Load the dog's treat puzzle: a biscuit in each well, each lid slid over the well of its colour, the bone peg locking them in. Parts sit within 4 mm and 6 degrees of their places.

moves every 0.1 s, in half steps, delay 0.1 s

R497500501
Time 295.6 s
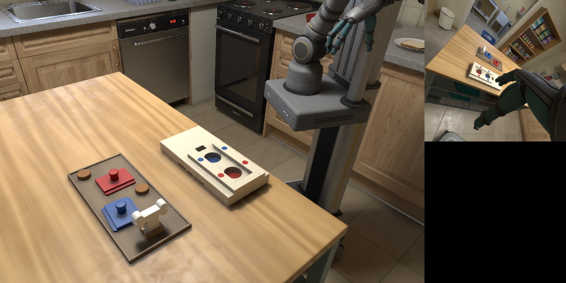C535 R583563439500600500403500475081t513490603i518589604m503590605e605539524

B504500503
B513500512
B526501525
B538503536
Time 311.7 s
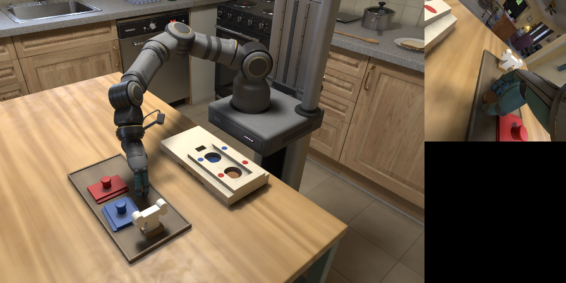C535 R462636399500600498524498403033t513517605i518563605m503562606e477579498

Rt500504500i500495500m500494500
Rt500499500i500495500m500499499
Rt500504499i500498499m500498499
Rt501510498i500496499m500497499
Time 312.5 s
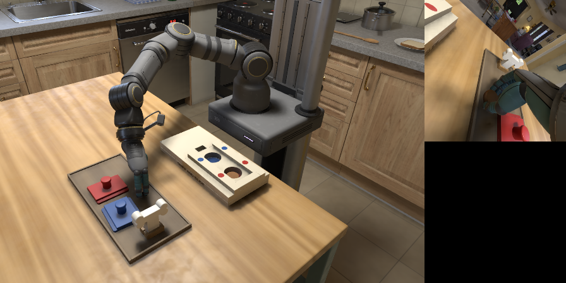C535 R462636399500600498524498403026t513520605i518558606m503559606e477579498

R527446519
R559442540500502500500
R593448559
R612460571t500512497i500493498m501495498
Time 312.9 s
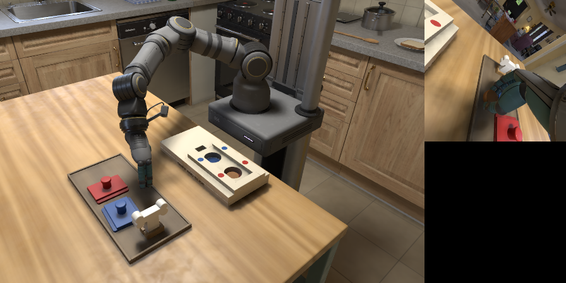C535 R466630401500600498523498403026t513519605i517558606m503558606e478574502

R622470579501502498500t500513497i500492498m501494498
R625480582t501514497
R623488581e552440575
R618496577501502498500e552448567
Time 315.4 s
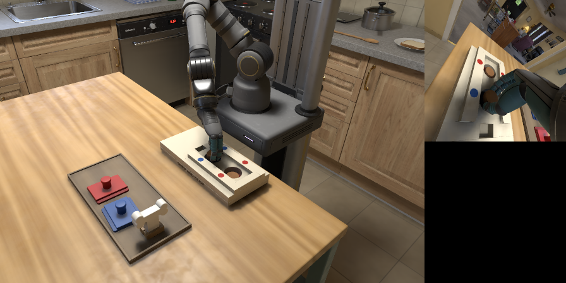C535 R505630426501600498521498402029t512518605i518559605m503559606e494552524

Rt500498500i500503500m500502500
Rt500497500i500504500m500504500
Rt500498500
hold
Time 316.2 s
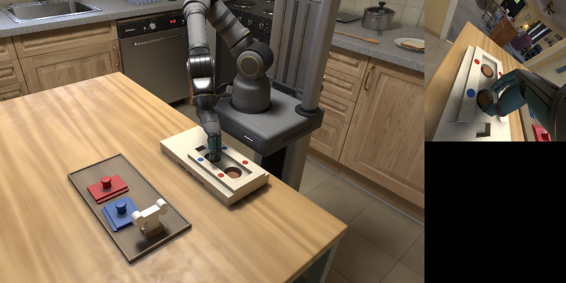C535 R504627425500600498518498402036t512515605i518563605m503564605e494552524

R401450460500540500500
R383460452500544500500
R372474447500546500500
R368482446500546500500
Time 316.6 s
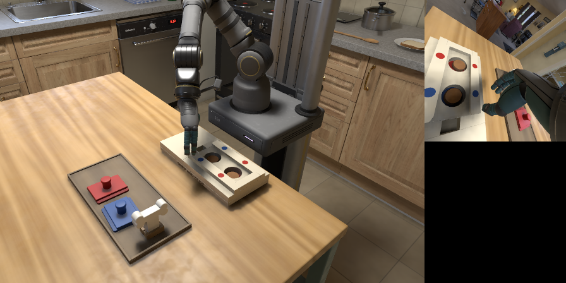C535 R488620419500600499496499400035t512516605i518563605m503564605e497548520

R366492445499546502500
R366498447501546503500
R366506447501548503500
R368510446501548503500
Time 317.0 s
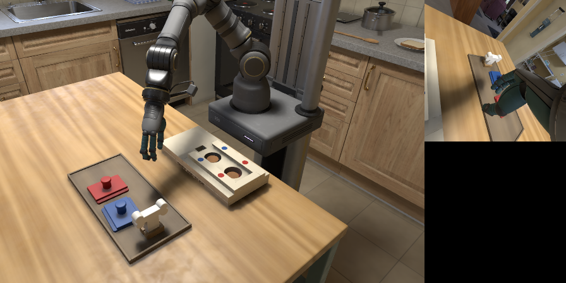C535 R467618410501600500471500404035t512516605i518563605m503564605e495549510

R374516447499546502500e467550425
R385522453499544502500e463562432
R406526464499540502500e468560444
R434526475501532503500e478546457
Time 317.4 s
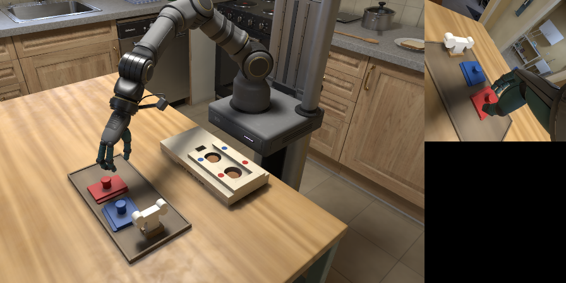C535 R447621402501600500448500415035t512516605i518563605m503564605e490556497

R462520486499522502500
hold
R492506498
hold
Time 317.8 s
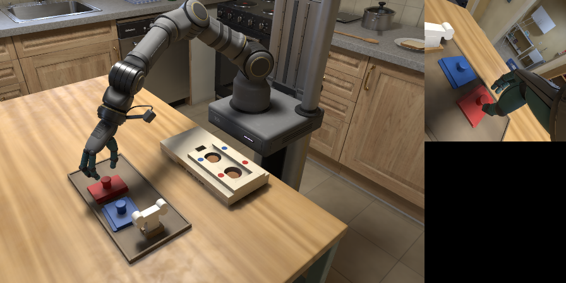C535 R441624400500600500438500422035t512516605i518563605m503564605e487562492

hold
hold
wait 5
R501516503
R501534503501500498500t500503500i500497500m500498500e487520502
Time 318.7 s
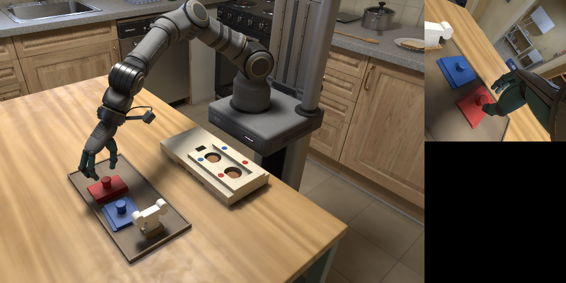C535 R441624399500600500438500422035t512516605i518563605m503564605e487562492

R501546503t500505500i500495500m500496500e480530504
R499546502t500505500i500495500e477534505
R500532500t500505500i500495500m500496501e484524503
Rt500505500i500495500m500496501e491512501
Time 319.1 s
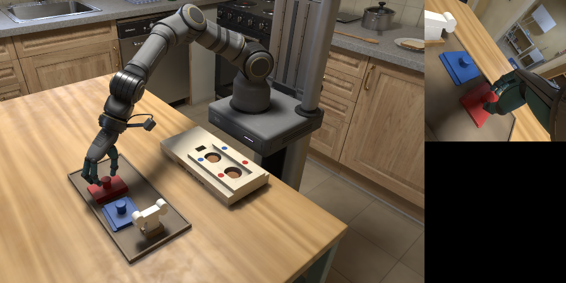C535 R441630400500600500438500422027t513520605i518559605m503560605e485566492

Rt500504500i500495500m500495500
Rt500504500i500494500m500494500
Rt500505500i500494500m500494500
Rt500500499i500499500m500494500
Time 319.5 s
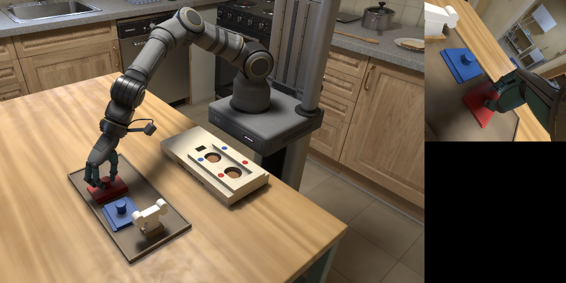C535 R441632400500600500438500422018t513524605i518554606m503555605e484568493

Rt500499499i500500499m500494499
Rt500505499i500495499m500499499
Rt501512498i499492498m500499499
hold
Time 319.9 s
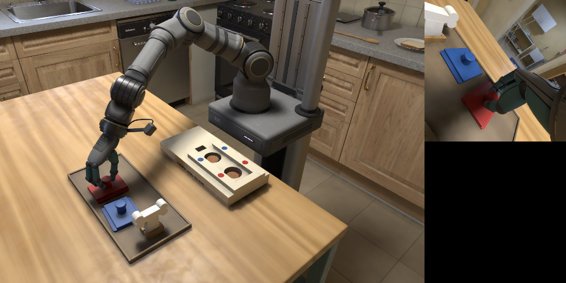C535 R441632400500600500438500422016t513523604i518552605m503550606e484568493

R501492503500496500500t501512497i499492498m500497499
R503482505500490500500
R511472512500482500500t501512497i500491497
R522468522500470500500i500490497
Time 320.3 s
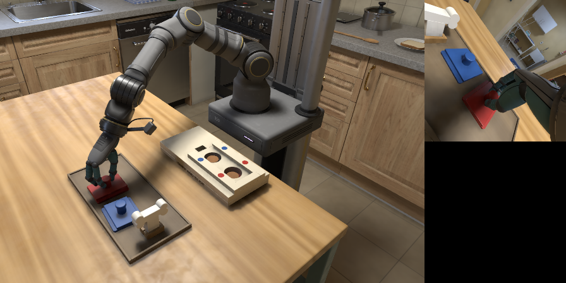C535 R441632400500600500439500421013t512526605i517552606m503551606e484567493

R533468534500460500500m501496498
R544470541500454500500t502512496
R548472547500452500500t502513496i499490496
R551474550500450500500t502515495i499489496
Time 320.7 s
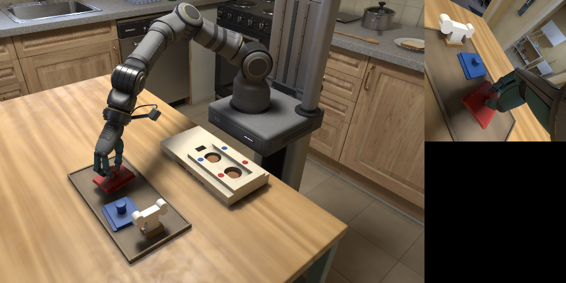C535 R446627404500600500455500411013t512526605i518551606m503551605e482566501

R555476553500450500500
R556478555501450498500
R558480556501450498500
R558482556501450498500
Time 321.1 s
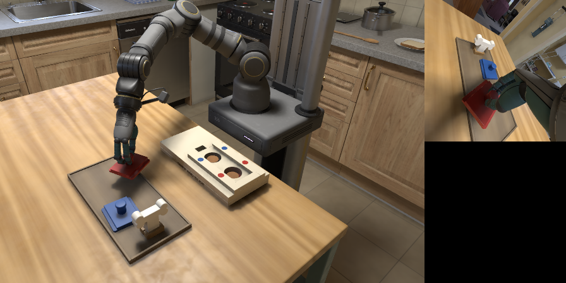C535 R454623412499600500481500402013t512526605i519551606m504551605e481567512

R558484556501450498500
R558486556501450498500
R558488556501450498500
R558488556501450498500
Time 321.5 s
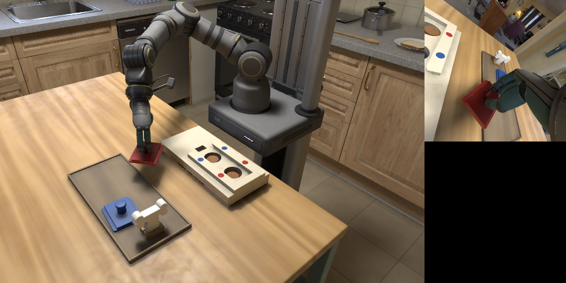C535 R464620421500600500509500400013t512526605i519551606m504551605e480570522

R558490556501450498500
R558492556501450498500e505514537
R558494554501452498500e508506534
R556498554500452500500e512496529
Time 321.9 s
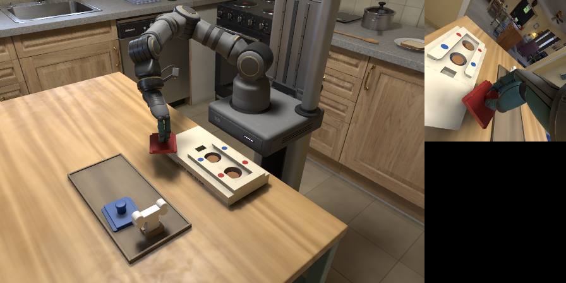C535 R473619430500600500536500407013t512526604i519551606m504551605e480574529

R555500553501450498500e509500526
R553504550501450498500e508502521
R548510547501452498500e506500514
R542516540501456498500e504500508
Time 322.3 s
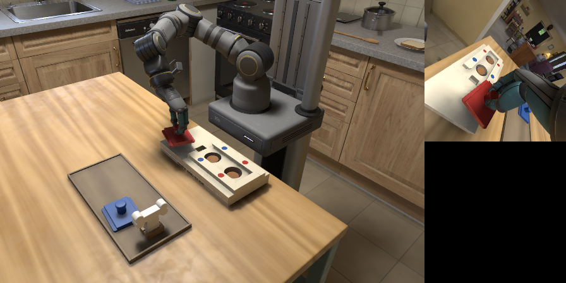C535 R482619439500600500560500420013t512526604i519551606m504551605e482574534

R532520531501460498500e501502504
R521520519500470500500t503514496i498488496e499502497
R512518510500480500500e497500495
hold
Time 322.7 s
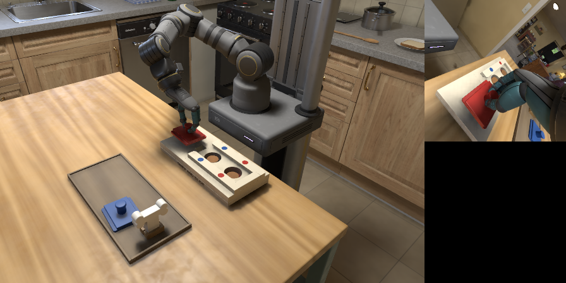C535 R488622445500600500577500436013t512526605i518551606m504551605e483574535

R501504503
hold
hold
hold
hold
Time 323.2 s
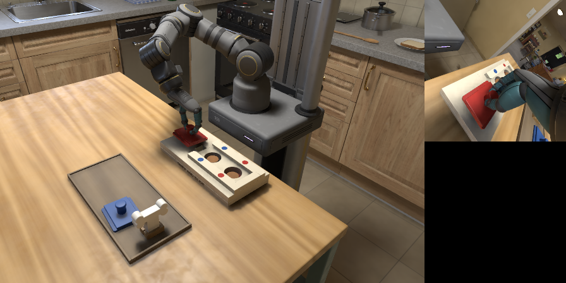C535 R489623445500600500580500439013t513526605i517552606m503551605e483574535

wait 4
R500506500501496498500
R500514500499494497500e499500496
R500520500497494497500e499498496
R500520500497494497500t501511497i500490497m500497499e501494496
Rt500504499i500497499m500499500
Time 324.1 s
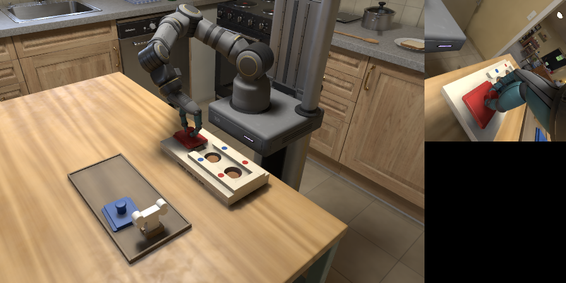C535 R489625445502600499581498442013t513526605i517552606m503551605e482574535

R500502500t500499500i500501500m500501500
Rt500499500i499501500m500501500
Rt500498500i499502500m500502500
Rt500498500i500502500m500503500
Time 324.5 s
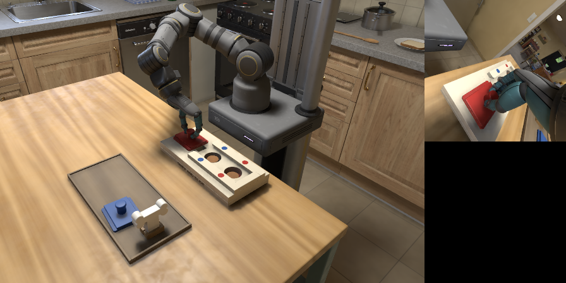C535 R489626445502600498582497443017t513524605i517553606m503553606e482573534

Rt500495499i500507499m500506499
Rt500492499i500509499m500508499
Rt500494500i500507499m500507500
Rt500497500
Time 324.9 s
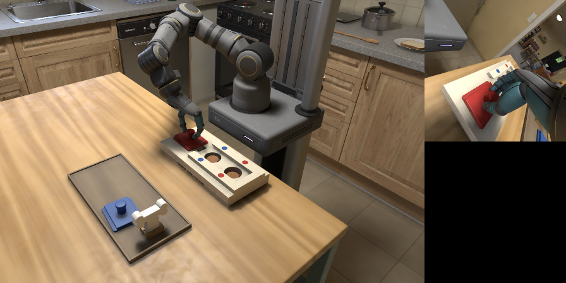C535 R489626445502600498582497443030t513518604i517561605m503560605e482573534

hold
R498486499i501500500
R498462499
R512450483500502500500t500505500i500496500m500495500
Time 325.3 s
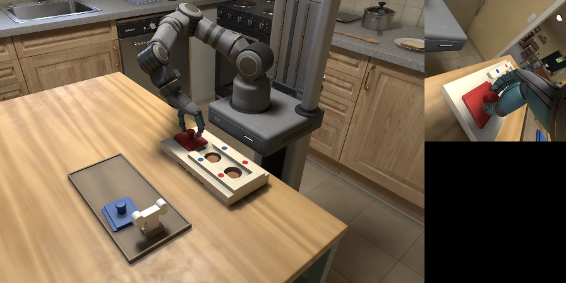C535 R489625445502600498582497443033t513516604i518563605m503562605e482573534

R538452453500504500500
R562470423502506501500i500496500m500495500
R580486401502506501500t500504500i500496500m500495500
R586502393501506503500i500496500m500495500
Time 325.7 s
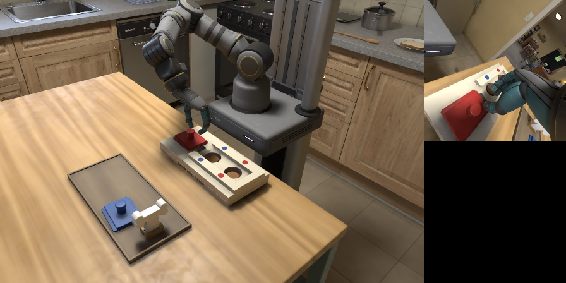C535 R495618437502600499581498441024t513521604i518558605m503557605e483569530

R589512390499506502500t500503500i500496500m500495500
R588520394499506502500t500503500i500496500m500495500
R582528400499508502500t500504500i500496500m500495500
R568534419i500496500m500495500
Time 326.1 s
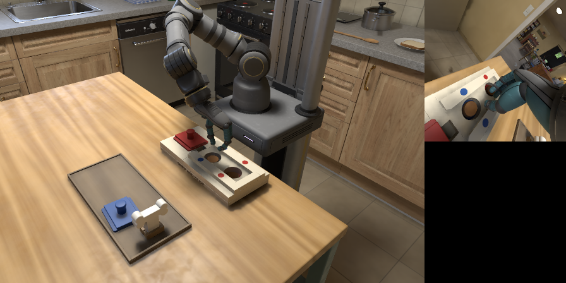C535 R509620420501600500579500438015t513524604i518554605m503551605e482565513

R548538442t500504500i500496500m500494500
R527532467500504500500t500504500i500495500m500494500
R512520483t500504500i500495500m500495500
Rt500504500i500495500
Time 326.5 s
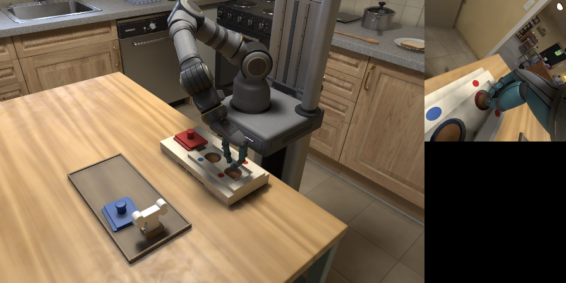C535 R517626410500600501577500436005t513529604i518548605m503544606e484564501

Rt500504500i500495500
R499500502t500504500i500495500
Rt500504500
Rt500501500m500499500
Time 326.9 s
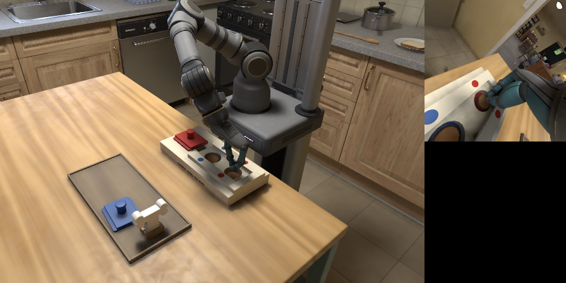C535 R517626410500600501577500436000t513533605i518543606m503542606e484564500

Rt500505498i500495498m500498499
Rt501511496i499492497m500496498
Ri499492497
Rt500503499i499497499m500500499
Rm501500500
R498504499
R498508499i500498499
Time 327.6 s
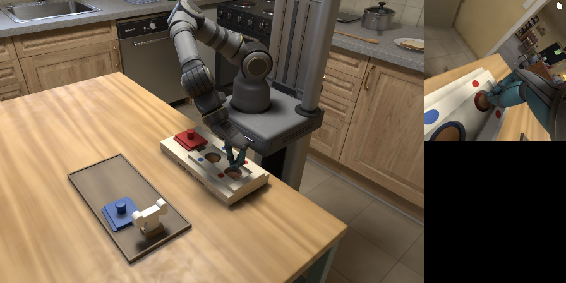C535 R517626410500600500577500436000t512534604i517542605m503541605e484564500

R498512499
R497514501
R497514501
R497514501
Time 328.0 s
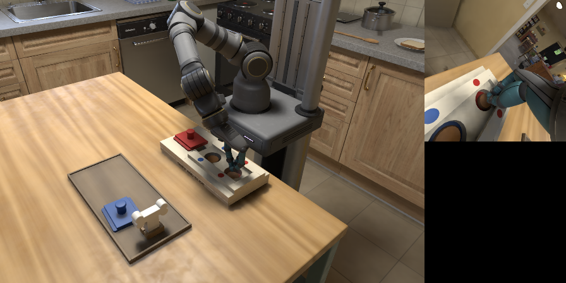C535 R517628410500600501577500436000t512534604i518541605m504541605e483565500

R500514500t501503499
R500514500
R500512500
R499510502
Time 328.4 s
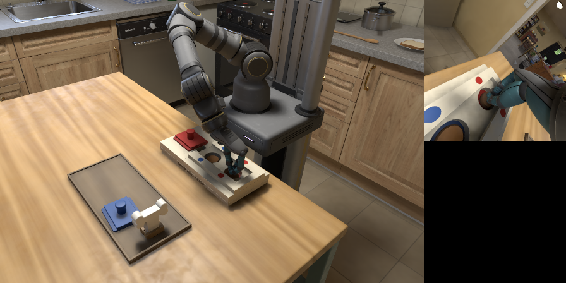C535 R517631410500600500577500436000t512533604i518540605m504540605e483566500

R499508502i501500500
R499506502
R498506499
R500500500t500505498
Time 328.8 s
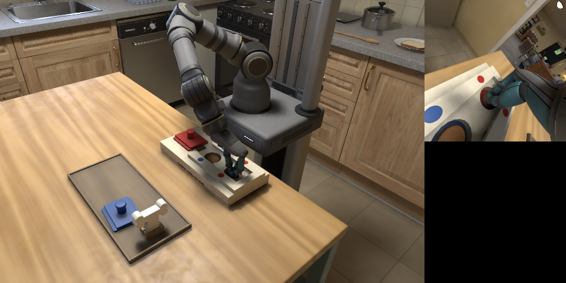C535 R517632410500600500577500436000t512533604i518540605m504540605e483566499

Rt501510496i499496498m500498499
Rt501513495i499494497m500497498
Rt501512495
R497498501t501511495i499496497
Ri499497498
Rt501507497i500499499m500498499
R499500502t500500499i501503501m499500501
R501500504497498501500i501504501m499501500
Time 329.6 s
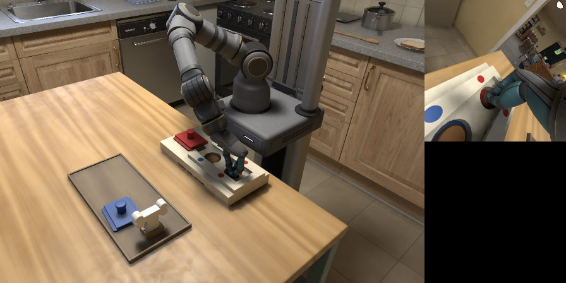C535 R517632410500600500577500436000t511535603i518538604m504540604e483566499

R502502507
R501502509
R499502508500500500500m501500500
R499500508i500502500
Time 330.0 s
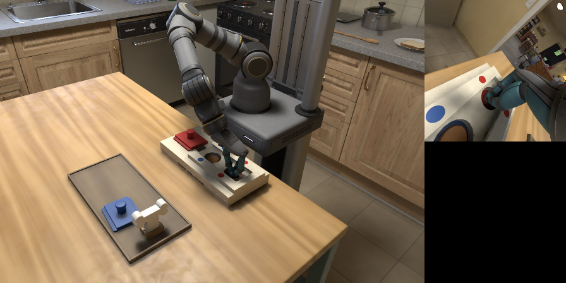C535 R517632411500600499577500436000t511533603i519540605m503541604e483566500

hold
Rt501502500m500499500
hold
hold
